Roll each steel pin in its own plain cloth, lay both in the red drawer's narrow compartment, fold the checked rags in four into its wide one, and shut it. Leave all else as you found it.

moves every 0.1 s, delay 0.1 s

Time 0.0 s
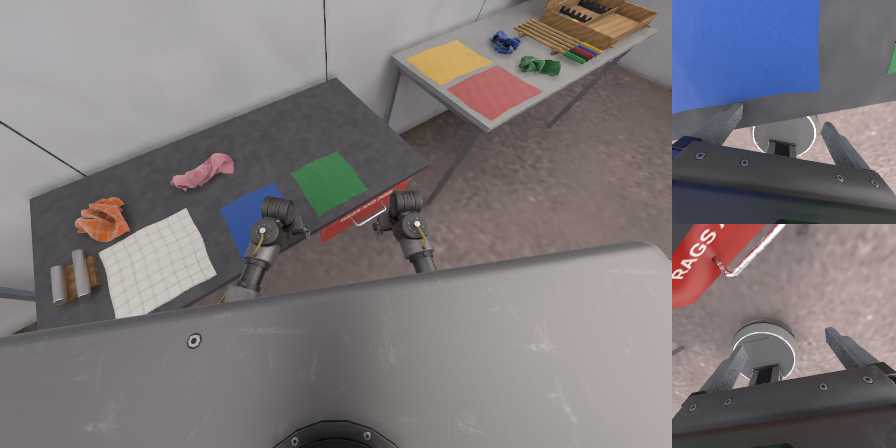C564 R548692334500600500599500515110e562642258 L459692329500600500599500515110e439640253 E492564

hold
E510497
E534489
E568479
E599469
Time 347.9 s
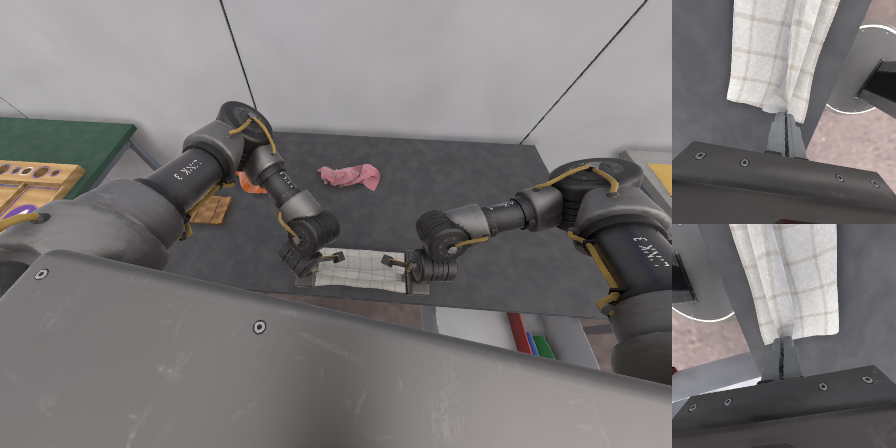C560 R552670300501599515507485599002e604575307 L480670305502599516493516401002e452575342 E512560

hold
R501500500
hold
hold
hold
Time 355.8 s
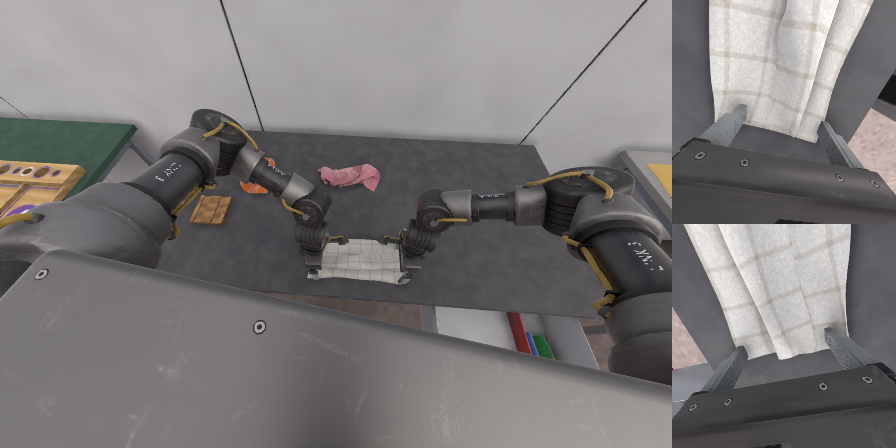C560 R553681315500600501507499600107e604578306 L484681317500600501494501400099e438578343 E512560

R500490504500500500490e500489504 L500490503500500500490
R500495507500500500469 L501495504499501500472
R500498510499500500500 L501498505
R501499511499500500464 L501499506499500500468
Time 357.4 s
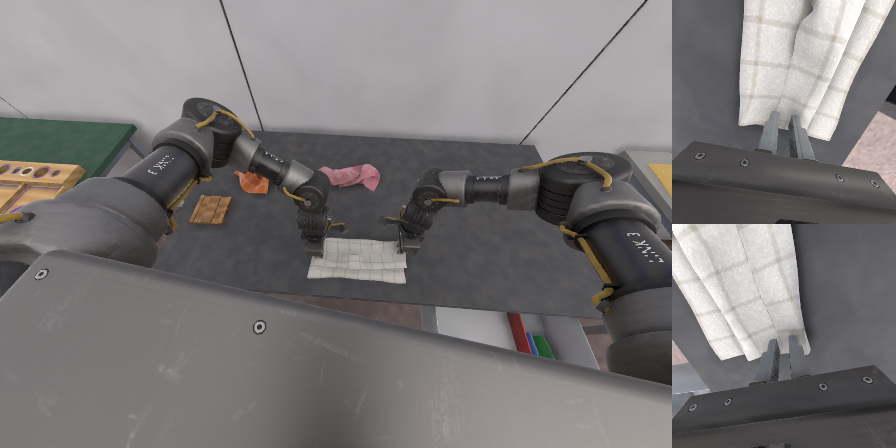C560 R553679327500600496507504600015e599575309 L485678324500600497493497400015e437575344 E512560

R500505500 L500505500
R500504500 L500504500
R500503499 L500503500
R500504499 L500503500
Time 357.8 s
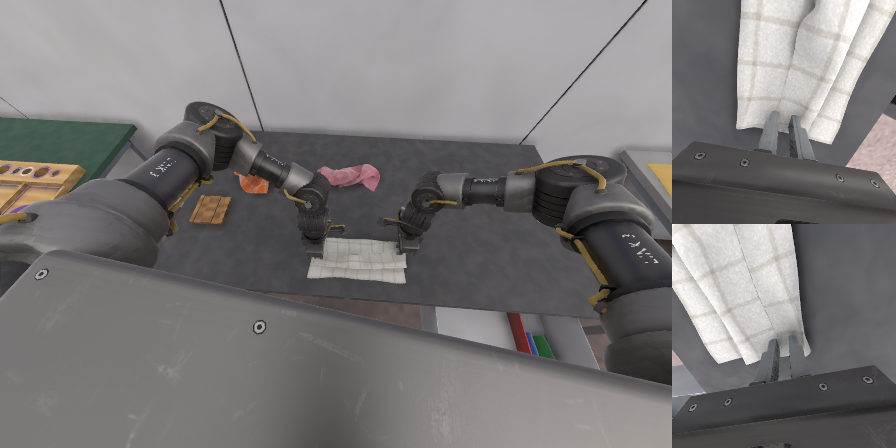C560 R553680327500600497507503600014e599576309 L485680324500600497493497400015e437576343 E512560

hold
L500503500
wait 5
L500500500
L500498500
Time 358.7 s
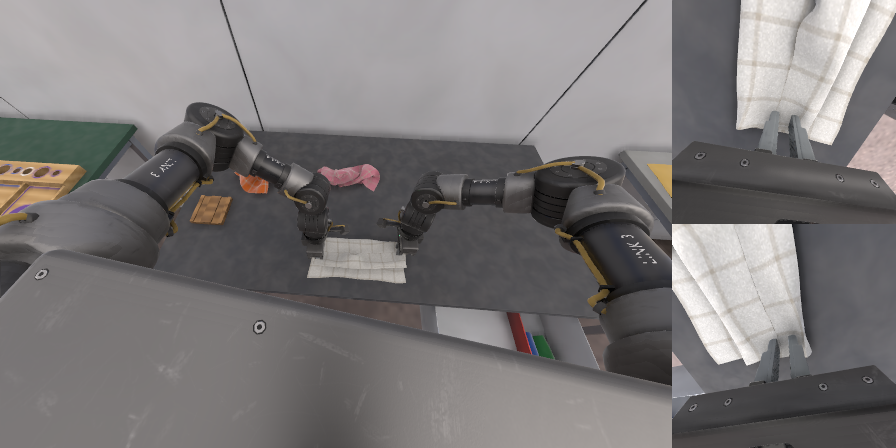C560 R553680327500600497507503600014e599576309 L485680325500600497493497400015e437576344 E512560

L500496500
L500494501
L501495505
L501498511
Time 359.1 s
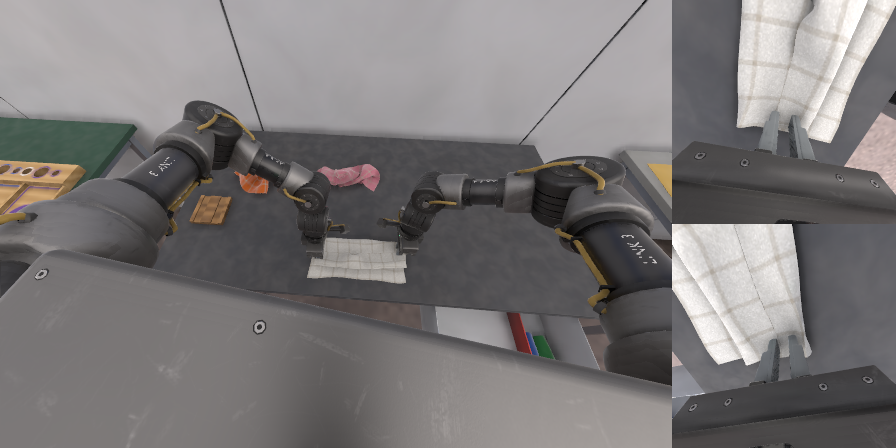C560 R553680327500600497507503600014e599576309 L485679325500600497493497400015e437575344 E512560

L501500515
L501501514
L501503510
L501506504
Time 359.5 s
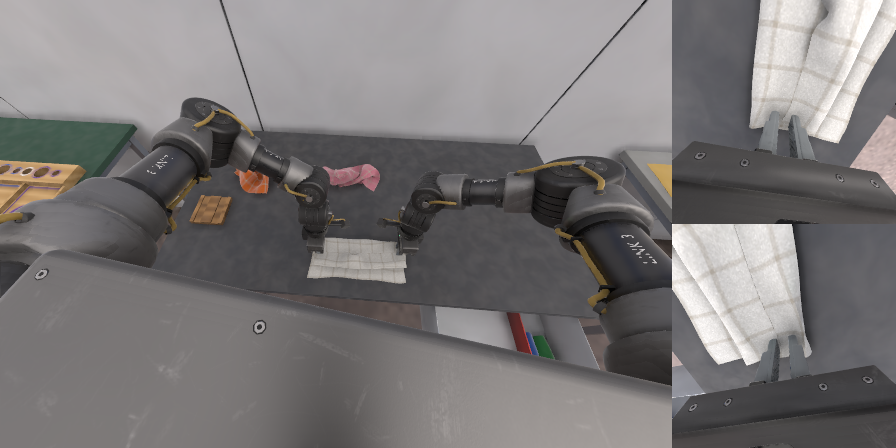C560 R553680327500600497507503600014e599576309 L485679329500600497493497400015e436574344 E512560

L501506501
L500505500
L500503500
L500503500
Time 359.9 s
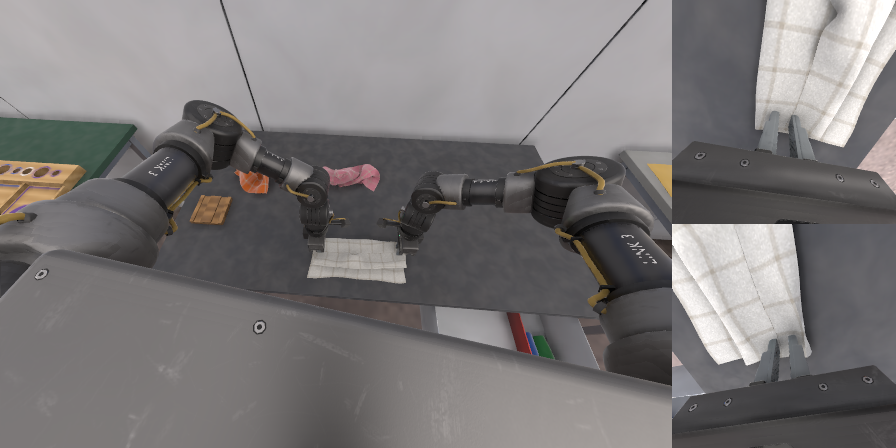C560 R553680327500600497507503600014e599576309 L485680330500600497493497400015e437575344 E512560

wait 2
R500503499500500501508 L500502498500500500507
R500503497501500501516 L500502496500500500515
R500503495 L500502495
R500503494501500500519 L499502494501500500525
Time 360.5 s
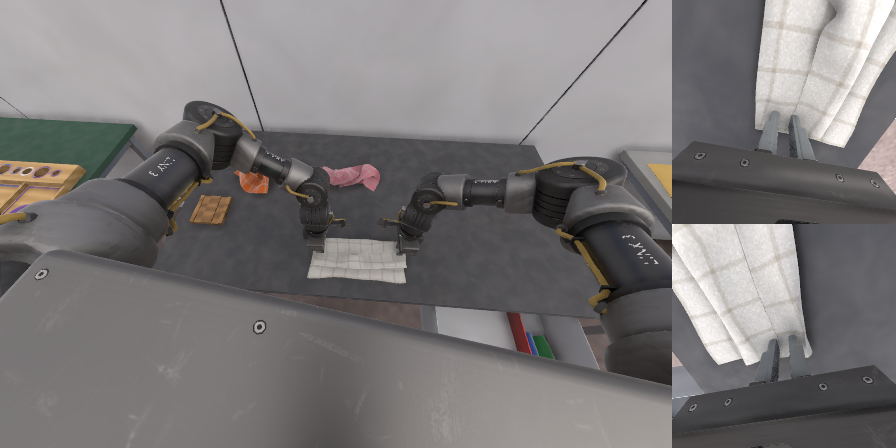C560 R553680327500600498507502600028e600576309 L485680329500600497493497400022e437576344 E512560

R500503494 L499502495
R500503495500500500510 L499503494501500500510
R500502493 L499502494
R500503493500500500511 L499502494500500500510
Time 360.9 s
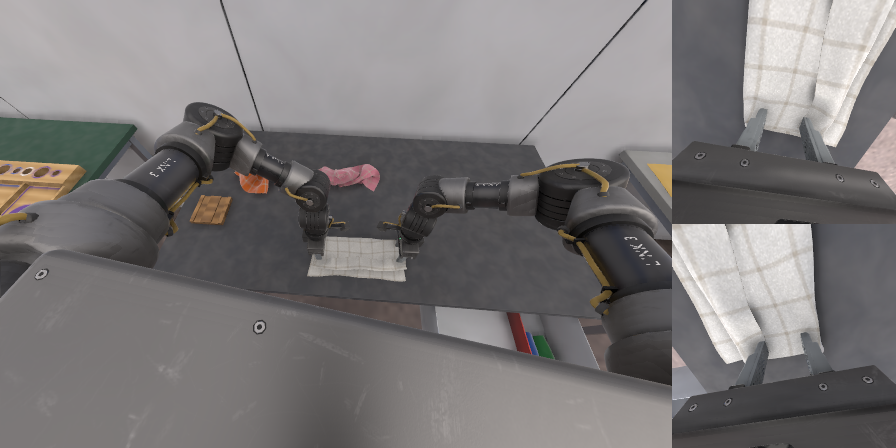C560 R553680325500600499507501600050e601577308 L485680327500600499493499400050e437576344 E512560

R500503492 L499502493
R501503494500500500510 L499502493500500500510
R500502493 L499502493
R500503494 L499502494
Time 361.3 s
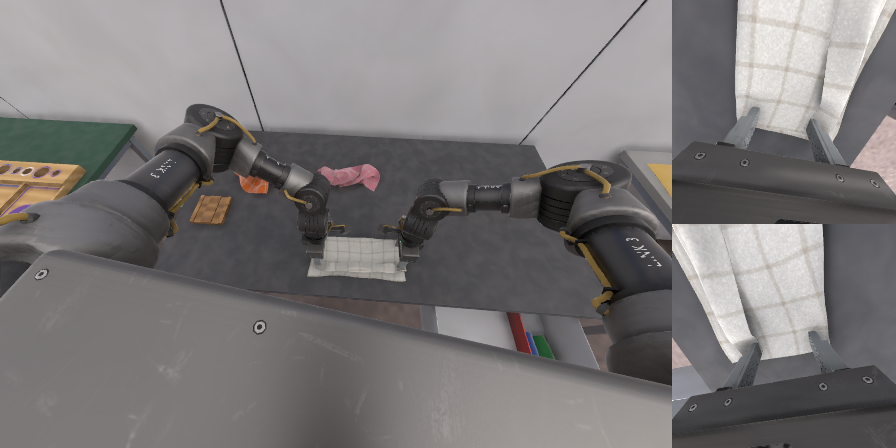C560 R553680322500600499507501600070e602577308 L485680325500600499493499400070e437577343 E512560

R500503495
L500502497
hold
hold
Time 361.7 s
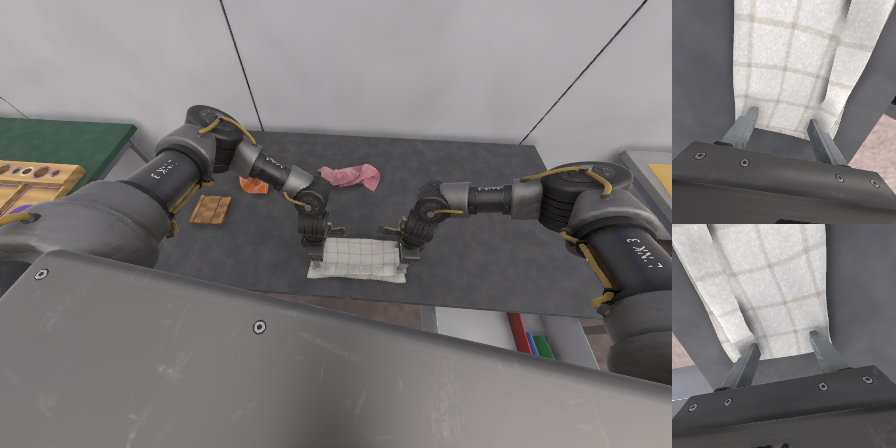C560 R553680321500600499507501600070e602577307 L485680323500600499493499400070e437577343 E512560

hold
R501502496500500500510 L500502497500500500511e504499500
R500503493500500500520 L500502494500500500521
R500503492 L499502493
R500502493500500500522 L499502494500500500513
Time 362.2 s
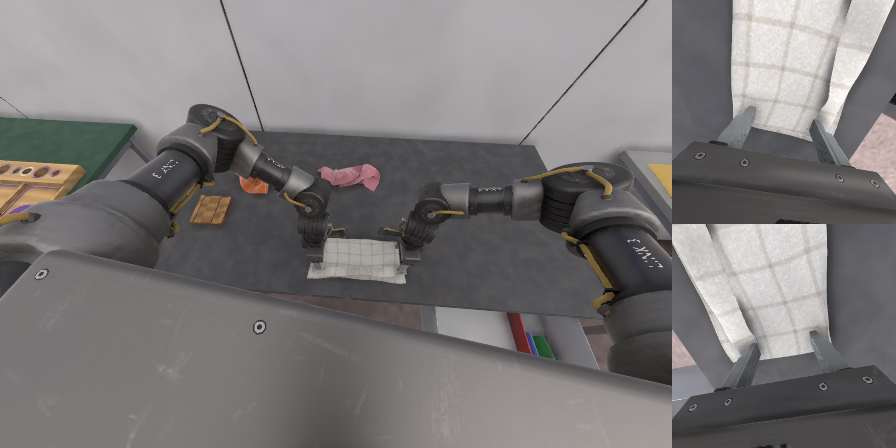C560 R553681319500600499507501600082e602578307 L485680322500600499493499400090e438577343 E512560

R501503495 L499502494
R501503495500500500506 L499502495500500501507
R501502494 L500502495
R501502494499500500507 L500502495500500500507
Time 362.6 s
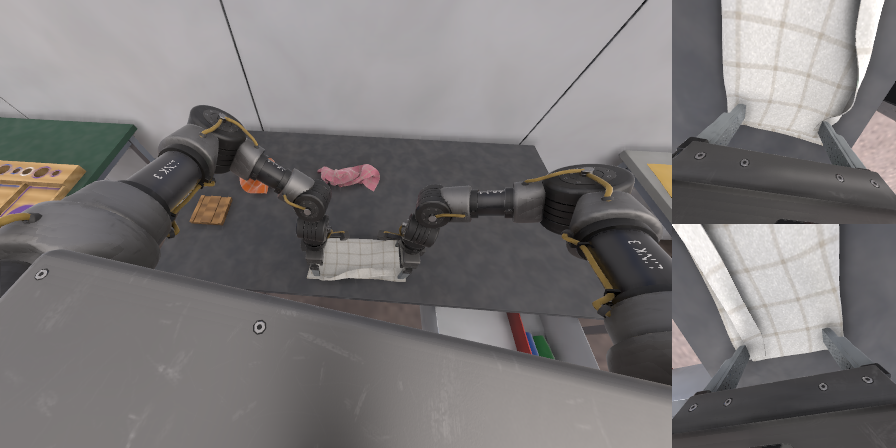C560 R553681317500600500507500600103e603578306 L485680320500600499493499400103e439577343 E512560

R500502494 L500502495
R500502495 L499503495
hold
hold
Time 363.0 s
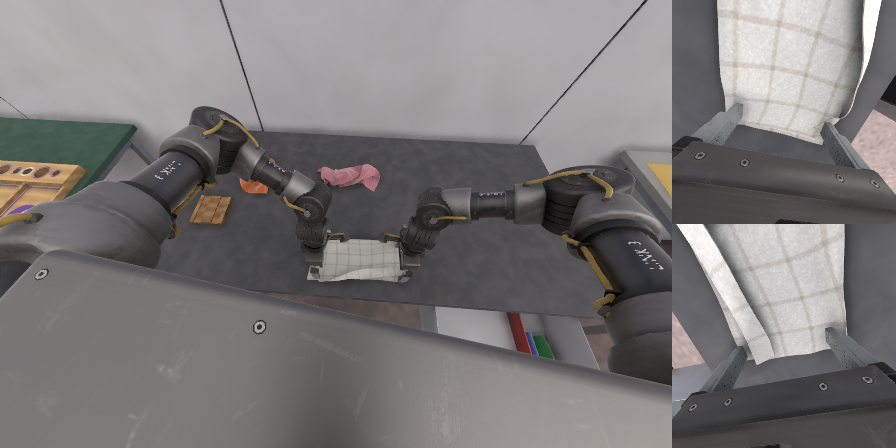C560 R552681316500600500507500600110e603578306 L484680318500600499493499400109e439578343 E512560

hold
L500502499
hold
hold
hold
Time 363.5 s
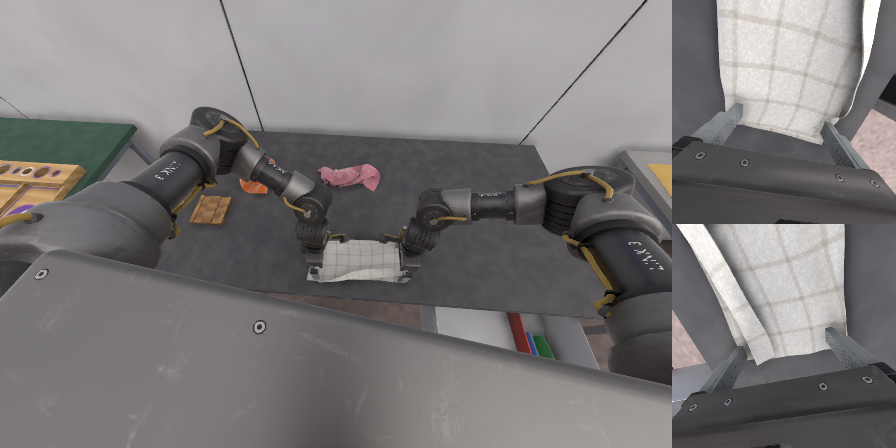C560 R552681316500600500507500600110e603578306 L484680318500600499493499400109e439578343 E512560

R501497499
R501492499499500500500
R500488500
R499487499500500500481e500489504
R499491499
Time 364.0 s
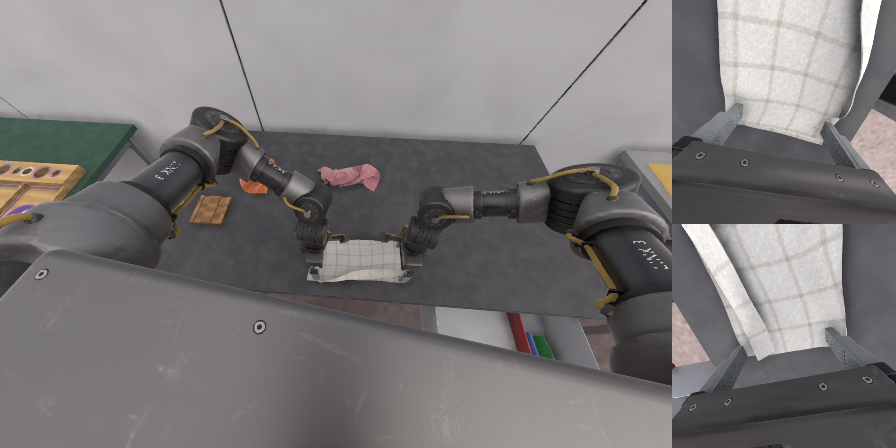C560 R552678315500600500507500600110e604576307 L484680318500600499493499400109e438578343 E512560

R500495499500500500463
hold
R500499499500500500471
R499499499
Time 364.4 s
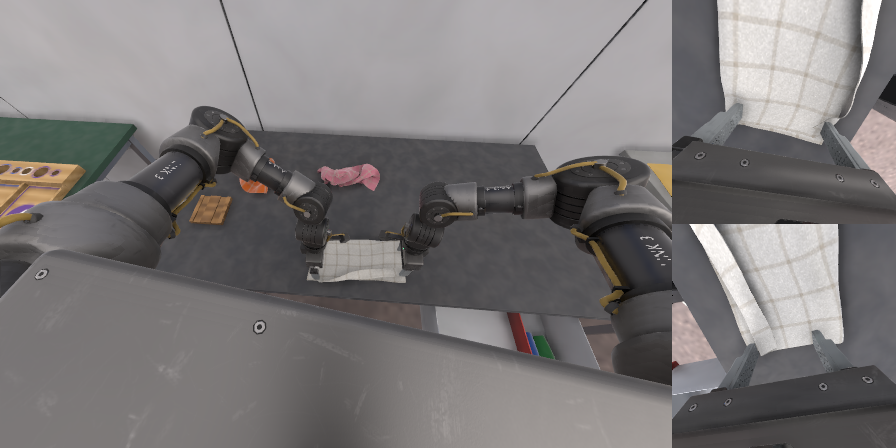C560 R552675315500600500507500600066e604574307 L484680318500600499493499400109e438577343 E512560

R499499498499500500476
R499499499
R499499499499500500477
R499499499
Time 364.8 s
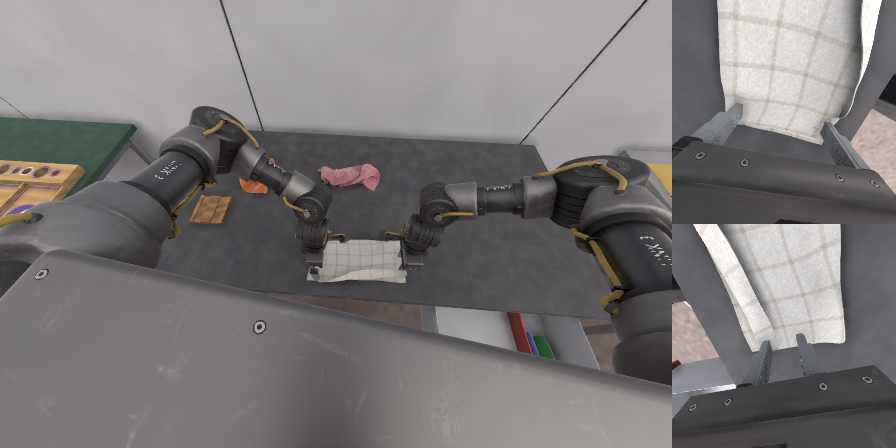C560 R552675314500600499507501600028e604574307 L484680318500600499493499400109e439577343 E512560

hold
hold
hold
R500504500
R500508500
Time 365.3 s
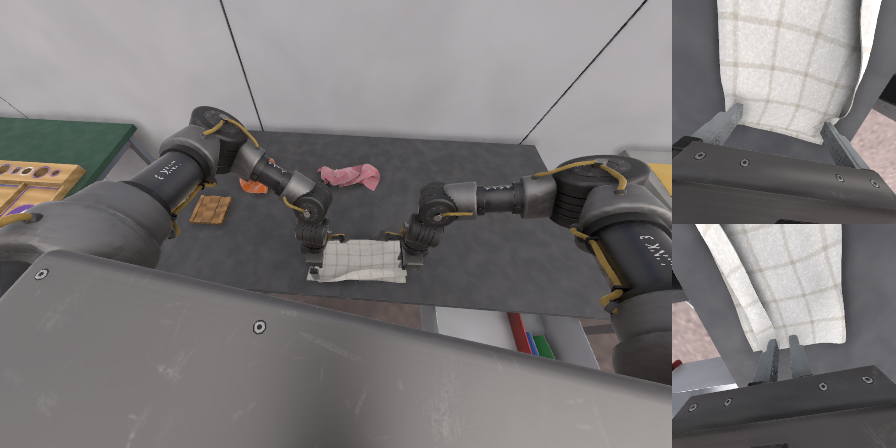C560 R552675314500600499507501600016e604574307 L484680318500600499493499400109e438577343 E512560

R500512499
R500512499
R500509500
R500506500
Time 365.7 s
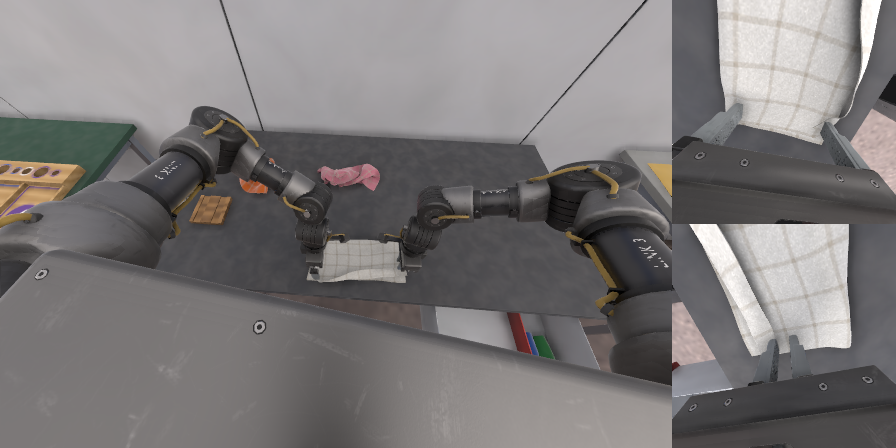C560 R552679314500600499507501600016e603577307 L484680318500600499493499400109e438578343 E512560

R500505500
R500504499
R500503500
hold
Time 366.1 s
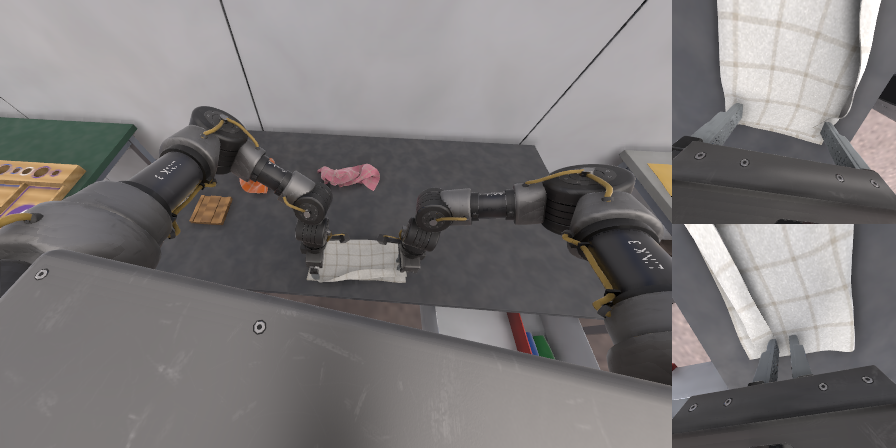C560 R552680314500600499507501600016e603578307 L484680318500600499493499400109e439578343 E512560

hold
R500503498500500500507
R500503496500501500514
R500503495
R500503494501500500507
R500503494
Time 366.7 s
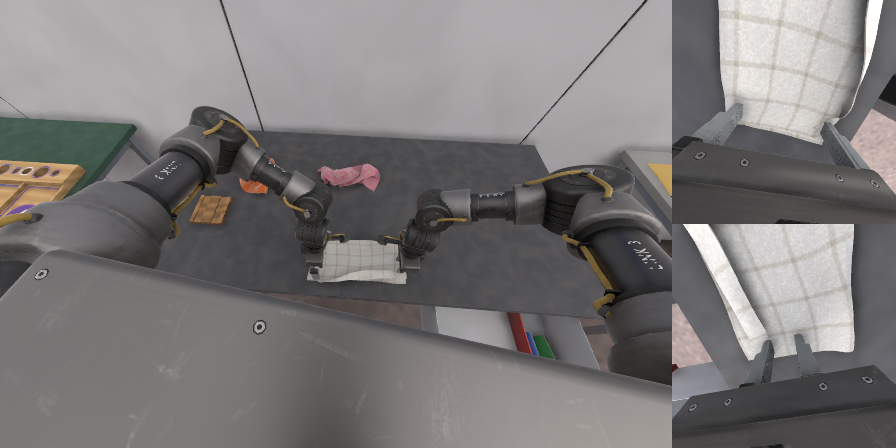C560 R552680313500600499508501600036e603578306 L484680318500600499493499400109e439578343 E512560

R500503494500500500507
R500503495500500500500
R500503495500500500507
R500503494
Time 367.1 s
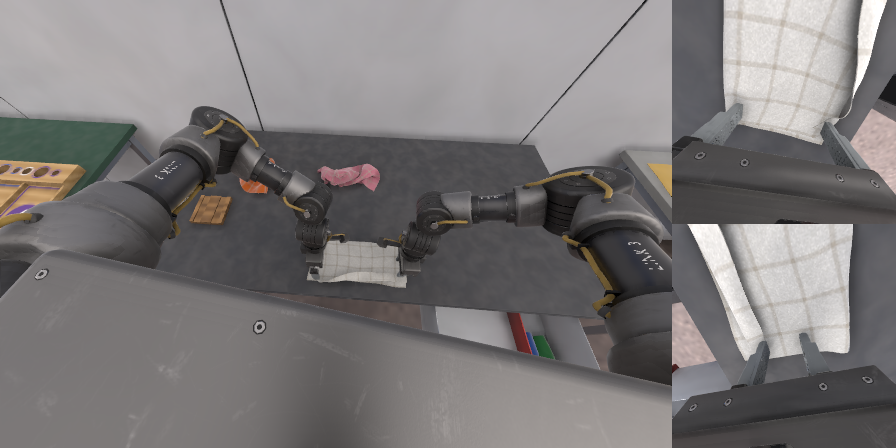C560 R552680312500600500507500600049e604579306 L484680318500600499493499400109e439578343 E512560

R500503494500500500507
R500503494
R501503495501500500507
R501503495
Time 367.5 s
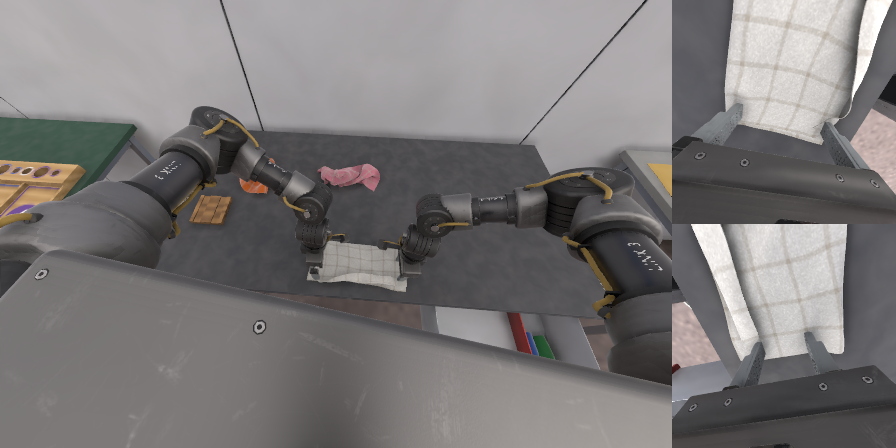C560 R551680310500600499507501600062e604579306 L484680318500600499493499400109e439578343 E512560

R501503494501500500508
R500503494
R500503495
hold
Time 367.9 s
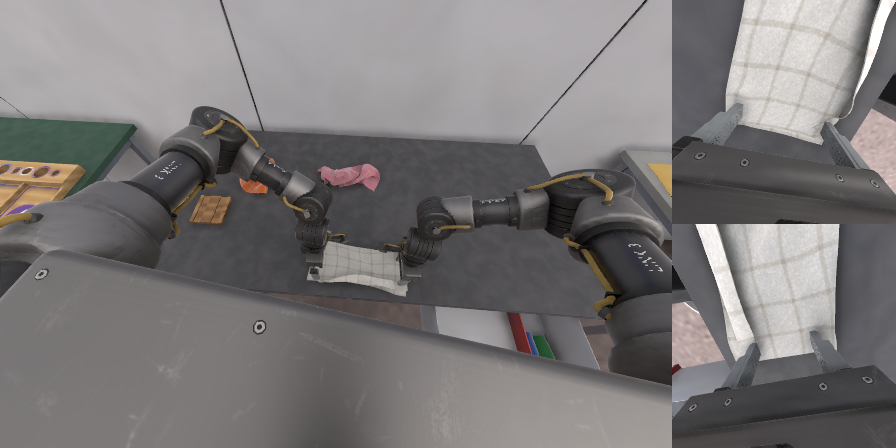C560 R551680308500600500507500600070e604580305 L484680318500600499493499400109e439578343 E512560

R501504498
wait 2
R501503501500500499490
R501503503500500499490
R501503506501500500490
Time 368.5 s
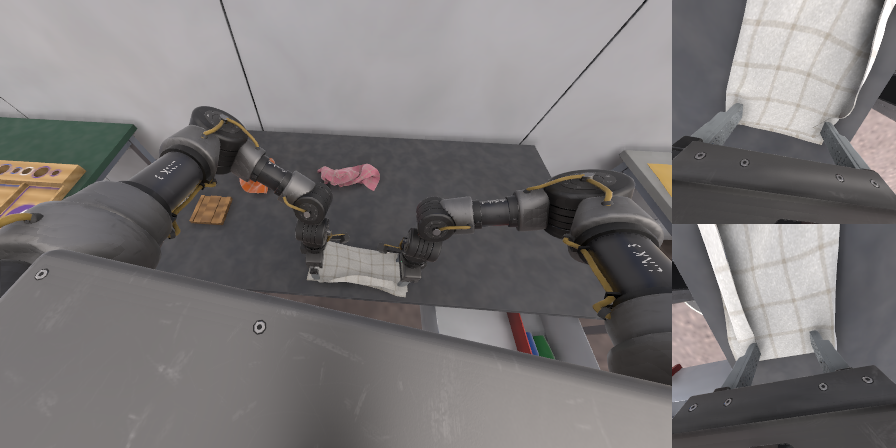C560 R551680308500600499507501600070e604580306 L484680318500600499493499400109e439578343 E512560

R502503507501500500490
R502503508501500500490
R501503508501500500490
R501503508501500500490
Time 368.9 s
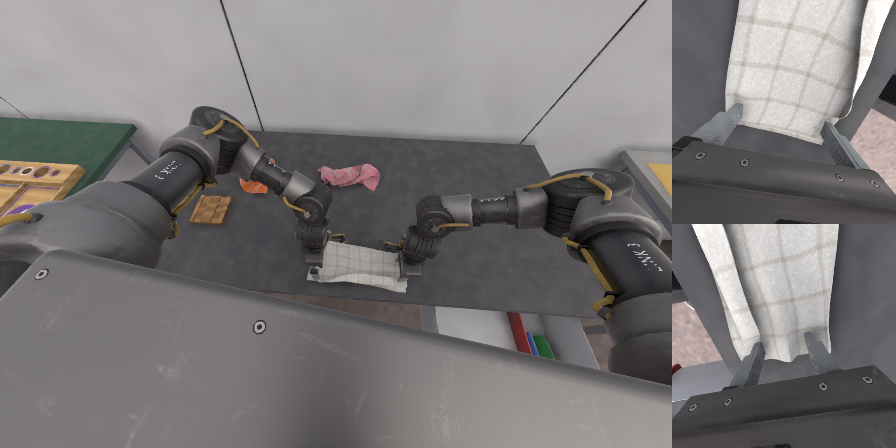C560 R552680310500600499507501600050e604579306 L484680318500600499493499400109e439578343 E512560

R501503508501500500490
R501503507501500500490
R501503506501500500490
R501503506501500500490
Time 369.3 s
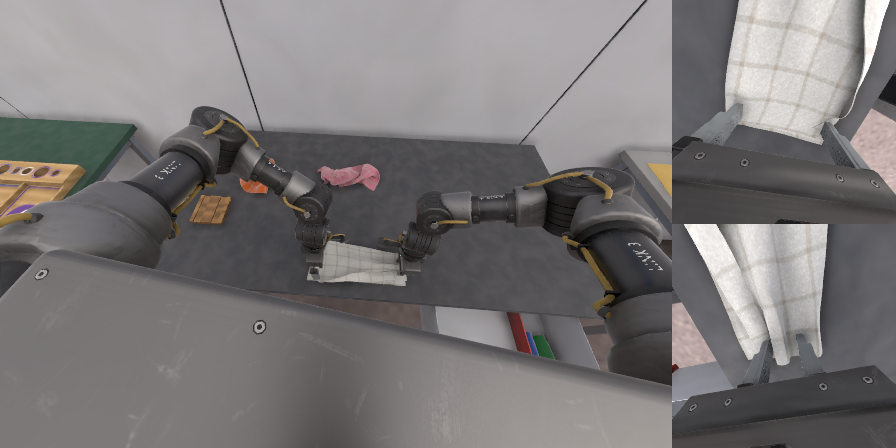C560 R552680313500600500507500600031e604579306 L484680318500600499493499400109e439578343 E512560

R501503506500500500490
R501503504499500500493
R501503503499500500500e497498502
R501503501498500500500
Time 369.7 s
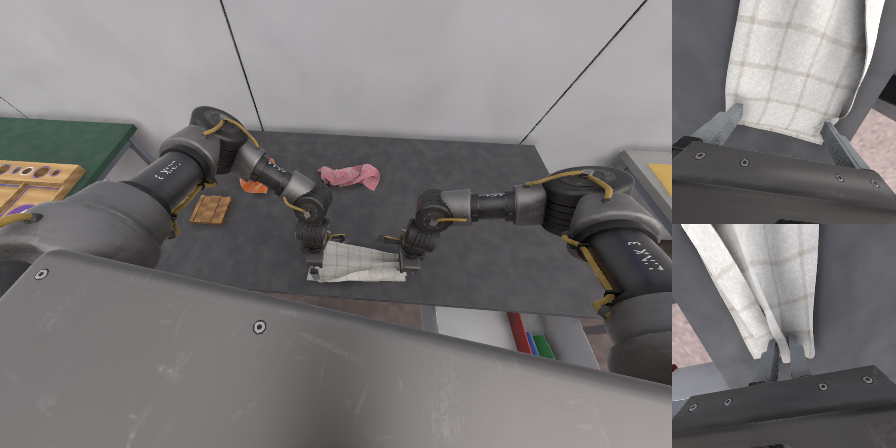C560 R552680314500600499507501600015e603578307 L484680318500600499493499400109e439578343 E512560

R501503501498500500508
R501503499
R500503497500500500513
R500503495501500500500
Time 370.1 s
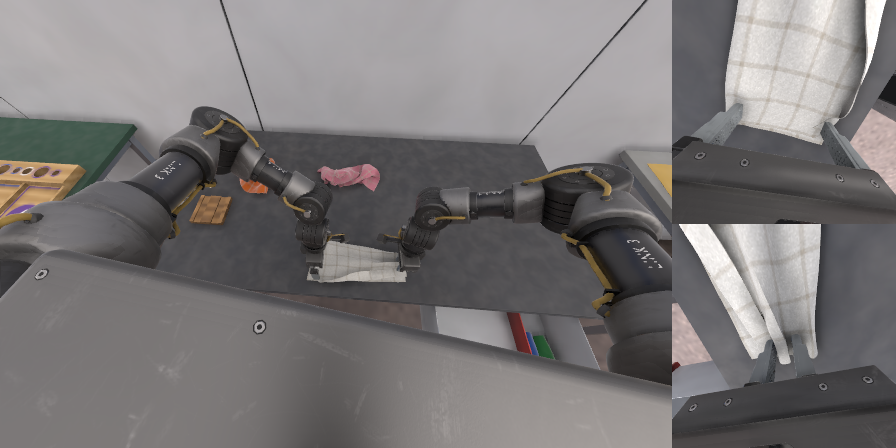C560 R552680314500600497507503600029e602578307 L484680318500600499493499400109e439578343 E512560

R500503495501500500507
R500503494
R500503494500500500508
R501503494
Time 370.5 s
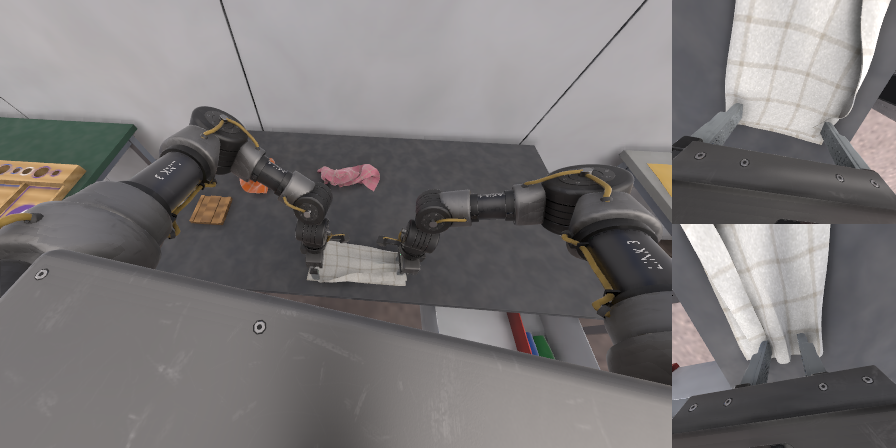C560 R552680312500600498507502600044e603578306 L484680318500600499493499400109e439578343 E512560

R501503495
hold
R500503497
hold
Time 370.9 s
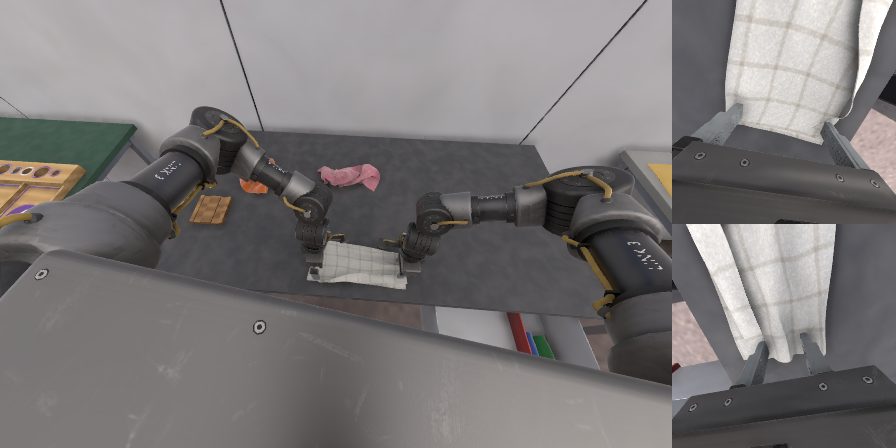C560 R552680311500600499507501600045e603579306 L484680318500600499493499400109e439578343 E512560

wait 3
R501503501500500500508
R501503503500500500517
R501503505
R501503506500500500508
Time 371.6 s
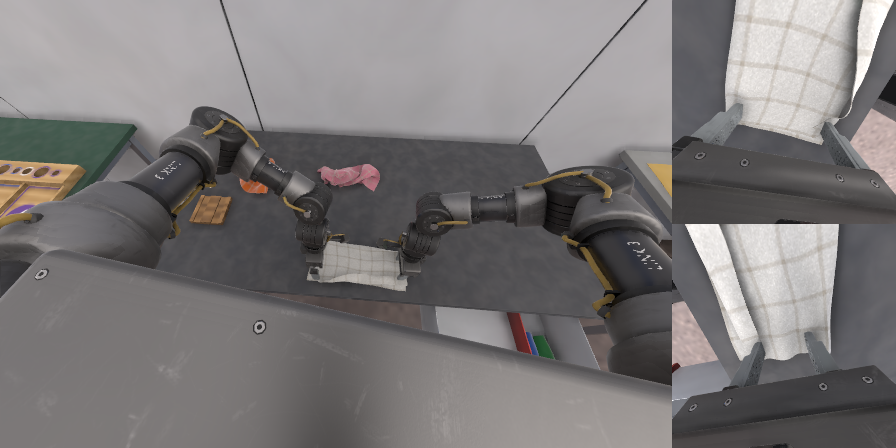C560 R552680312500600499507501600062e603578306 L484680318500600499493499400109e439578343 E512560

R501503507
R501503506500500500507
R501503506
R501503505500500500507
